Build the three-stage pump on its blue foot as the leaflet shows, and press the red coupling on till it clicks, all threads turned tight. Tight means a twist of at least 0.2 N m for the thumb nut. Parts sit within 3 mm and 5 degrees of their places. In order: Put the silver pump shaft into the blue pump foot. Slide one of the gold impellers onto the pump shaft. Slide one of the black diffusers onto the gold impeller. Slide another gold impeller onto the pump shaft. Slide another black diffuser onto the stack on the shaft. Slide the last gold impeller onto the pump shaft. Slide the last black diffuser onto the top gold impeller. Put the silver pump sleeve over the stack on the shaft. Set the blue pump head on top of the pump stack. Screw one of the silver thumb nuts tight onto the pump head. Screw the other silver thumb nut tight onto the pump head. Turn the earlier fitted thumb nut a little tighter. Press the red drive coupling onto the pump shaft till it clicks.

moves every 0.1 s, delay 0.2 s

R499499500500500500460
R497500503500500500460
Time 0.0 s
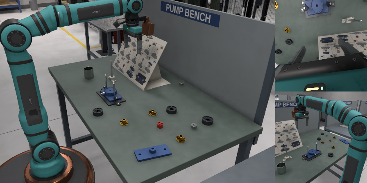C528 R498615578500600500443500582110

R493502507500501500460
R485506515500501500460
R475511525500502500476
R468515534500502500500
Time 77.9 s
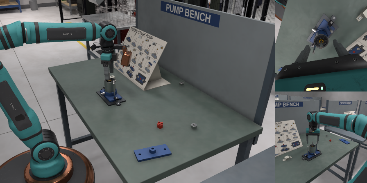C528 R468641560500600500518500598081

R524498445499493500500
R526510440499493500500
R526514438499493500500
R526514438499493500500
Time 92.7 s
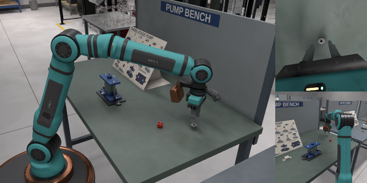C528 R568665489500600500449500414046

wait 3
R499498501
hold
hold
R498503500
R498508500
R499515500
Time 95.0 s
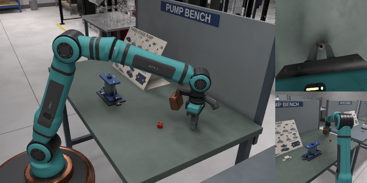C528 R568674489500600500449500414026

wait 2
R499491501
R497483502
R486474509500497499500
R473469517500495499500
R458471526500492499500
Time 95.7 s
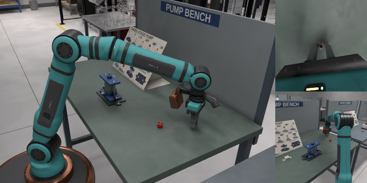C528 R568671489499600500449500414026

R450476532500490500500
R446480534500489501500
R445481535500489501500
R445482535500490501500
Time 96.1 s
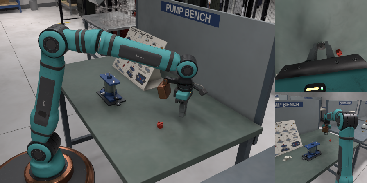C528 R551662500501600500460500408026

R445482535500490500500
R445482535500490500500
R445481534501489500500
R445482534501489501500
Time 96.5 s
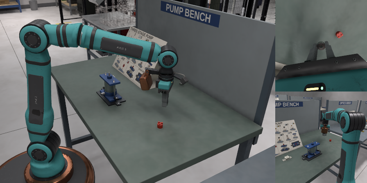C528 R534657511500600499470500405026

R445482535501489501500
R445482535500490500500
R445481535500490500500
R445481535500489500500
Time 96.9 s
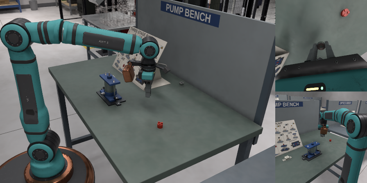C528 R515651523500600500483500401026

R446482535501489501500
R446482535501489501500
R446482535501490501500
R447482534500490500500
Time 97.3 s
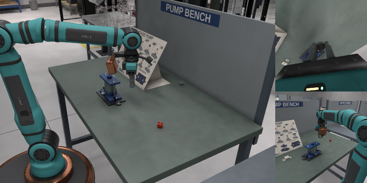C528 R496645535500600500496500400026

R450485531500490500500
R463494523
R478503514501496501500
R491507506501498501500
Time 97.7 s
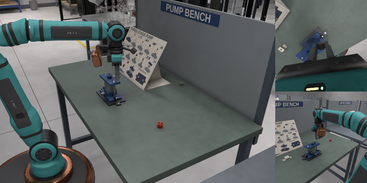C528 R478639547501600499509499400026

hold
hold
hold
hold
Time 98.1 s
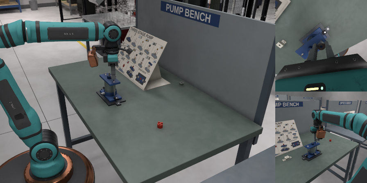C528 R474641549500600500511500401026

hold
hold
R500499499
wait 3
R499503499
R499507499
R499510499
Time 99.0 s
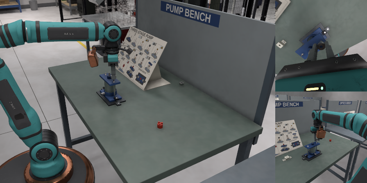C528 R475641549500600500511500401026

R499510500
R499507500
hold
hold
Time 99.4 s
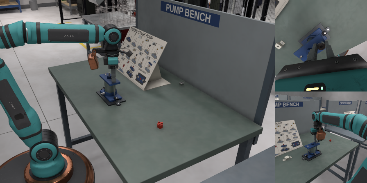C528 R475645549500600500511500401026

R499501499500523500500
R499501499500547500500
R499501499500564500500
R499501500500568500500
